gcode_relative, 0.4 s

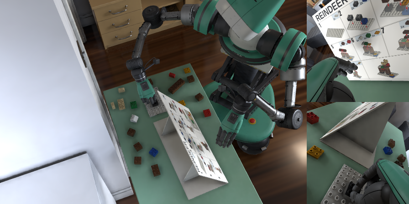R 527 -258 39, -10 8 -99, 55 83 1, 0, tips 16 40 124, 16 53 125, 6 43 73, -10 40 65, -22 40 58. L 542 156 151, 0 0 -100, -100 0 0, 96, tips 15 12 123, 21 -106 124, 4 -106 125, -13 -107 122, -28 -104 102. Base. Camera 1229 416 1546, -39 -37 -84, -59 80 -8

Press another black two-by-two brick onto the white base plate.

T1 G91 G1 X1.1 Y-0.6 Z6.6 A-0.1 B-0.4 C-0.1 S1.9
T1 M100 (thumb) -0.4 -1.0 -0.1
T1 M100 (index) -0.4 1.1 0.0
T1 M100 (middle) 0.0 -0.1 1.1
T1 M100 (ring) 0.0 -0.1 1.4
